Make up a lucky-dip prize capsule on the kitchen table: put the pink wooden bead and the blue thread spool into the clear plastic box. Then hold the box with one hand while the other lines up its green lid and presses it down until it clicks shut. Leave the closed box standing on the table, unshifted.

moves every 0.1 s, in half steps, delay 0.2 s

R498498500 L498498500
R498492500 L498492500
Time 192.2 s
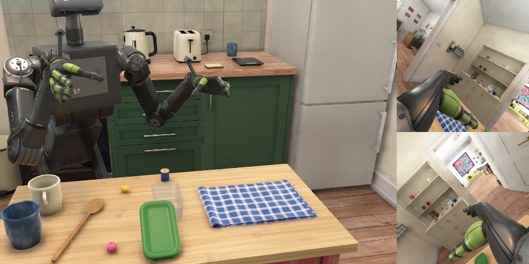C522 R428561492589516458458497409096t515488623i521606624m504606625r487607622l472604602e365625524 L508594589484513402407531520096t515512623i521394624m504394625r487393622l472396602e451649675

R498478500e500482500 L498478500e502482500
R496462501e500464500 L498462500e500464500
R496450501e502454500 L496450501e502454500
R498450500e504452497 L496448499e506456499
R498454500e502456500 L498452500e504458499
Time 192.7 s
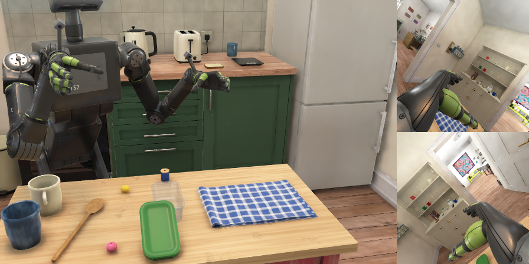C522 R428553492589516458458497409096t515488623i521606624m504606625r487607622l472604602e366617523 L508586590483513402407531520096t515512623i521394624m504394625r487393622l472396602e452643675

R498462500e496464503 L498462500e496460501
R496476501e491476506 L498476500e488468502
R496492501
hold
hold
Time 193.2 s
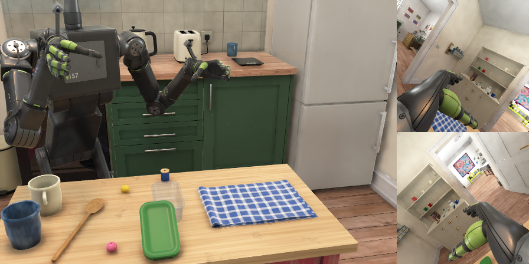C522 R428546492589516458458497409096t515488623i521606624m504606625r487607622l472604602e365609524 L509578589484513402407531520096t515512623i521394624m504394625r487393622l472396602e451634676

hold
hold
hold
Ri501500500r500492501l500499501
Ri502500500m501500500r500462496l502480507
Rm502500500r502437471l505448498
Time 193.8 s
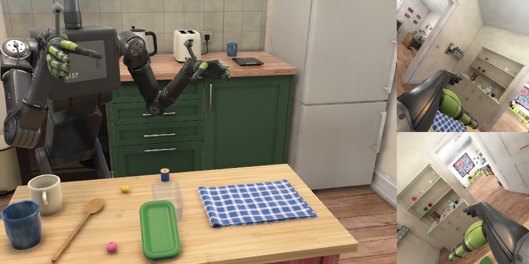C522 R428546492589516458458497409096t515488623i521606624m504606625r487605622l472604602e365609524 L509579589483513402407531520096t515512623i521394624m504394625r487393622l472396602e451634675

Ri502500500m502500500r502445450l507437472
Rr502472451l505457452
Rr501494471l503484462
Rl500499483
Rr500501497l500501495
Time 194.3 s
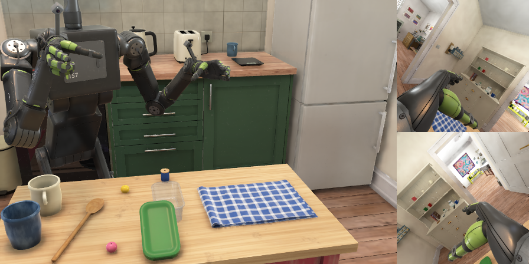C522 R428546492589516458458497409096t515488623i524605624m506606625r489540570l479538566e365609524 L508578589483513402407531520096t515512623i521394624m504394625r487393622l472396602e451634675

R498510498500502502500t500511501i500485501m500488500r500501498l500501496
R501530494503504506500t500512501
R504554487506506509500t500513501i500487500m500488500
R507576481506510513500t500512500i500490500m500488500e477532518
R509588478509512515500t500513500i500488500m500488500e473534521
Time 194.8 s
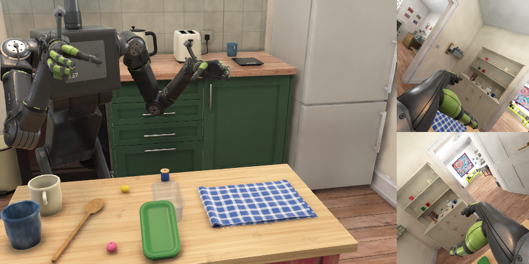C522 R429552490587521456456497410078t515499624i524590625m506595625r490541566l478539560e363613526 L508578589483513402407531520096t515512623i521394624m504394625r487393622l472396602e451634675

R510594476509512515500t500512500i500489500m500488500e475532522
R510596476509512515500t500510500i500496500m500494500e480530524
R510598476509512517500t500504500i500497500m500495500e484526523
R511596478509512517500t500503500m500496500e489520522
R510596476509512517500t500501500i500497500m500498500e493518519
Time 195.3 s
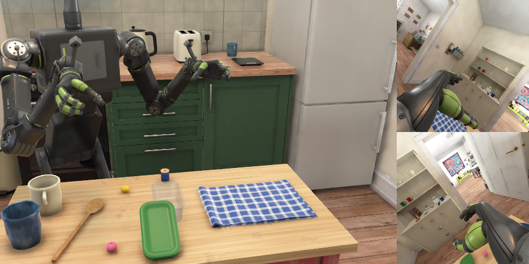C522 R432582482577538448445497416049t515515624i524578626m506580625r490541566l478539560e357621532 L508578589484513402407531520096t515512623i521394624m504394625r487393622l472396602e452634675

R512596476509512517500t500507499i500495499m500495499r500500498l501500498e499516518
R512596476509514517500t500501500i500500499m500499500r500500501l501500500e503512518
R510594476509514517500i500501500r500500501e507510517
R510596476509512517500l500500501e510508514
R513596478509512515500e510498500
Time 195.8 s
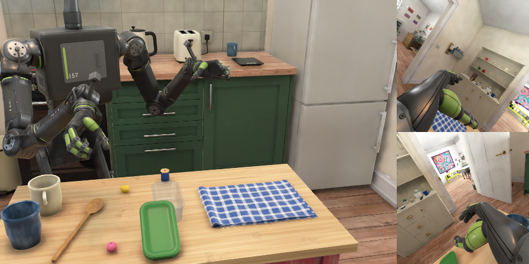C522 R435606476564552444437494423043t515518624i524576625m506577625r490540566l479539559e357625537 L509578589484513402407531520096t515512623i521394624m504394625r487393622l472396602e451634675

R513596478509512515500t500499500e513490492
R510594474509512517500e522492496
R510596474511512516500e533494505
R510592476509512515500e540492508
R511584478509512515500
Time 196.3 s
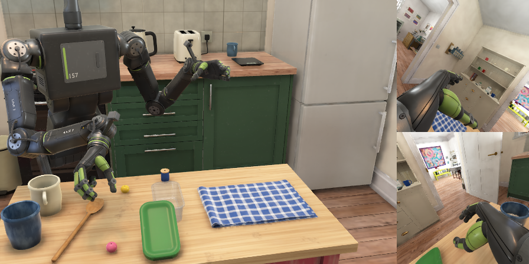C522 R439636468547567442429490431045t515517624i524577625m506577625r490541566l479539560e362624537 L509579589484513402407531520096t515512623i521394624m504394625r487393622l472396602e451634675

R509570482508510513500
R506552487506506509500
R501532492503504506500
hold
R496500501
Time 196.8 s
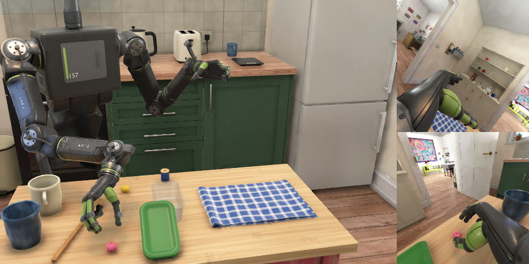C522 R441652464536573443425486435045t515517624i524577625m506577625r490541566l479539560e371621539 L509579589484513402407531520096t515512623i521394624m504394625r487393622l472396602e451634676

hold
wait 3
R498496500
hold
hold
hold
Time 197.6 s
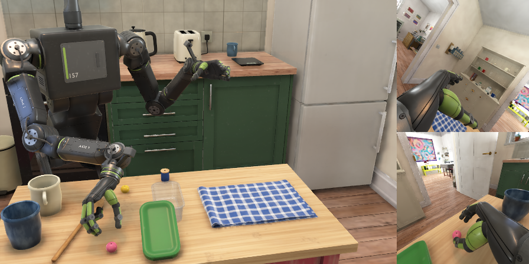C522 R441652464536574443425486435045t515517624i524577625m506577625r490541566l479539560e371621539 L509579589483513402407531520096t515512623i521394624m504394625r487393622l472396602e451634676

R501516494
R506534487
R508538487
R506534487
R506530489
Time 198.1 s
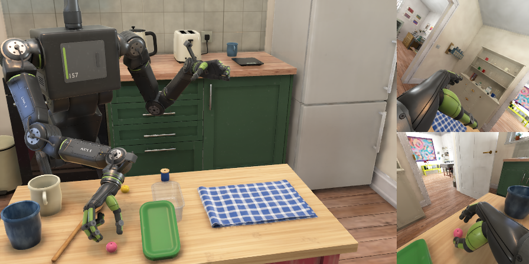C522 R442658462536574443425486435045t515517624i524577625m506577625r490541566l479539560e375620540 L509579589484513402407531520096t515512623i521394624m504394625r487393622l472396602e451634676

R503526491
R501514496
hold
hold
Rt499506500i500494500m500494500
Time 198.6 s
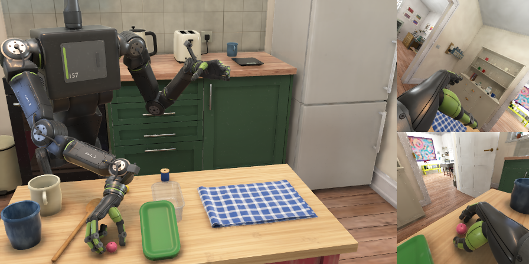C522 R444663460536573443425486435045t516517624i524577625m506577625r490541566l479539560e379618540 L508578589483513402407531520096t515512623i521394624m504394625r487393622l472396602e451634676

Rt499512500i500488500m500488500
Ri500488500m500488500
Rt499511500i500489500m500489500
Rt499503500i500495500m500494500
Rt500501499i500500499m500498498
Rt501506498i499499499m500497498r500500498l500500498
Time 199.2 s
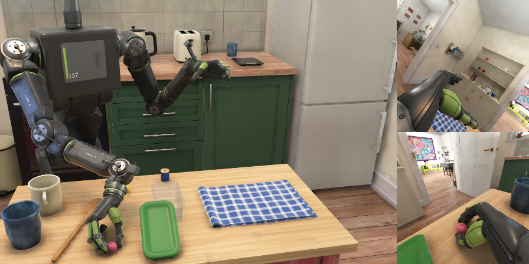C522 R444663460536573443425486435022t515528625i524564626m506566626r490541566l479539560e379618540 L509578589483513402407531520096t515512623i521394624m504394625r487393622l472396602e451634675

Rt501511497i499497499m500495497r500500497l501500497
Rt500507499i499498500m500497499
Rt500507498i500497499m500495498r500500497l501501497
Rr500500497
Rl501500498
